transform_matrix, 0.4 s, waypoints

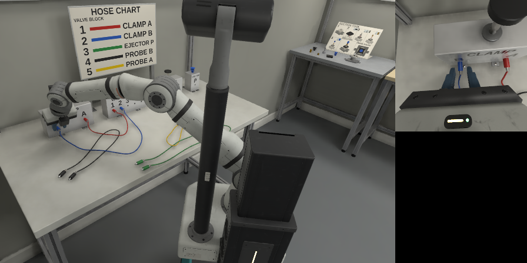R 231 769 921, 35 41 -84, 76 -66 -1, 28. Base. Camera -629 168 1513, 84 3 -54, 8 -99 7
matrix: 0.556 0.755 0.347 0.231 0.634 -0.655 0.411 0.769 0.538 -0.008 -0.843 0.921; gripper: 0.028
base: 0.000 0.000 0.000

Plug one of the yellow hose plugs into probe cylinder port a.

matrix: 0.608 0.696 0.383 0.244 0.585 -0.718 0.376 0.696 0.537 -0.005 -0.844 0.954
